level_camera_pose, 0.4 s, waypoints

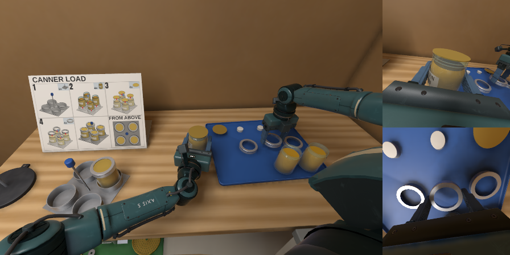R 331 502 515, 1 100 0, 99 -1 16, 72. L 27 434 451, 23 0 97, 97 0 -23, 67. Base. Head -27 40. Camera 546, 0 65 76, 100 0 0
R583625379501600500599499516072 L507608363523500597597500477067 B500500500 E500500

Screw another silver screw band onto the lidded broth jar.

R555605371501600499588499548062 L507608363523500597597500477057 E501500
